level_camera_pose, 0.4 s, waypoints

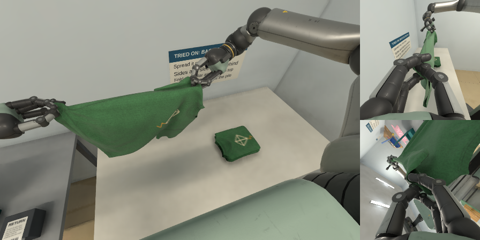R 46 304 427, -74 39 -54, 61 73 -31, 0, tips 0 6 141, 23 -14 139, 0 18 152, -23 -14 139. L -350 299 291, 85 10 52, 50 16 -85, 0, tips 0 -5 142, 23 13 139, 0 -17 152, -23 13 140. Base. Head -18 50. Camera 856, 0 77 64, 100 0 0
R511576357426539446561573469000t500500500i500500500m500500500r500500500 L412575323585510552550516415000t500500500i500500500m500500500r500500500 B500500500 E500500

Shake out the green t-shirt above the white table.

R510577359426539445561572468000t500516487m500467485 L411576325585510552550515415000t500483486m500532485r500501500 B501500500
